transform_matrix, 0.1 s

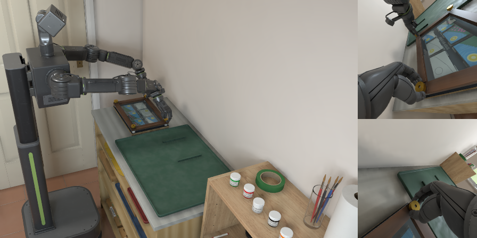R 639 -153 894, 0 0 -100, 39 -92 0, 18, tips 12 23 104, 20 54 105, 5 54 105, -8 36 47, -18 35 43. L 637 157 896, 0 -1 -100, -36 93 0, 19, tips 11 -23 104, 20 -55 106, 5 -54 106, -8 -36 47, -18 -35 43. Base. Camera -143 -1773 2000, 40 75 -52, 90 -44 6
right matrix: 0.921 0.390 0.001 0.639 0.390 -0.921 -0.001 -0.153 0.000 0.002 -1.000 0.894; gripper: 0.018; thumb: 0.012 0.023 0.104; index: 0.020 0.054 0.105; middle: 0.005 0.054 0.105; ring: -0.008 0.036 0.047; little: -0.018 0.035 0.043
left matrix: -0.932 -0.363 -0.004 0.637 -0.363 0.932 -0.006 0.157 0.006 -0.004 -1.000 0.896; gripper: 0.019; thumb: 0.011 -0.023 0.104; index: 0.020 -0.055 0.106; middle: 0.005 -0.054 0.106; ring: -0.008 -0.036 0.047; little: -0.018 -0.035 0.043
base: 0.000 0.000 0.000

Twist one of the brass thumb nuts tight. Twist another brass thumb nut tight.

right matrix: 0.815 0.580 0.001 0.640 0.580 -0.815 -0.001 -0.153 0.000 0.002 -1.000 0.895; gripper: 0.017; thumb: 0.012 0.023 0.103; index: 0.021 0.054 0.105; middle: 0.004 0.055 0.104; ring: -0.009 0.035 0.047
left matrix: -0.829 -0.559 -0.004 0.638 -0.559 0.829 0.002 0.158 0.002 0.004 -1.000 0.895; thumb: 0.012 -0.022 0.104; middle: 0.005 -0.055 0.106; ring: -0.009 -0.036 0.047
